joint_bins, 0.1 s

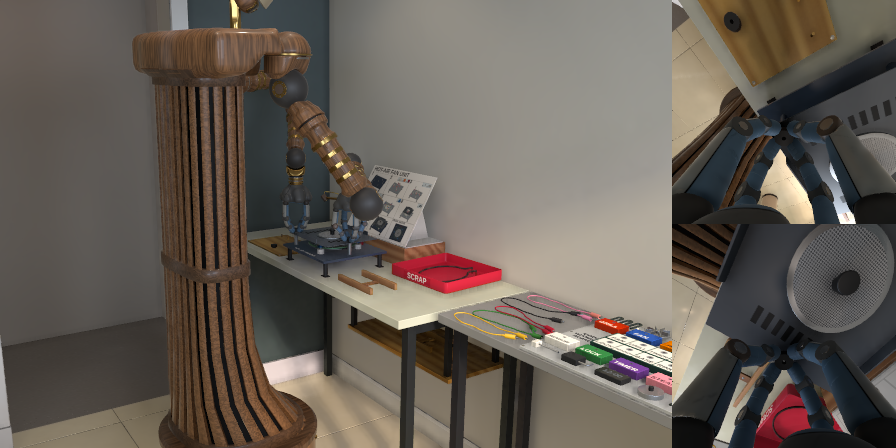R joints 65 38 -111 124 37 -105 79, 446 -115 135, 0 0 -100, 96 -29 0, 21, tips 0 -20 178, 20 0 179, 1 20 179, -20 1 179. L joints 22 96 -147 133 49 -47 -45, 371 138 135, -1 0 -100, 98 19 -1, 20, tips 0 20 178, 20 1 178, 0 -20 179, -20 0 179. Torso joints 549. Base. Camera -1233 -2184 789, 60 77 -22, 79 -61 0

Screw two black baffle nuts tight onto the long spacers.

135 118 130 128 120 121 154 8 128 128 128 128 128 128 128 128 128 128 128 128 128 128 128 128 128 128 91 8 128 128 128 128 128 128 128 128 128 128 128 128 127 128 128 128
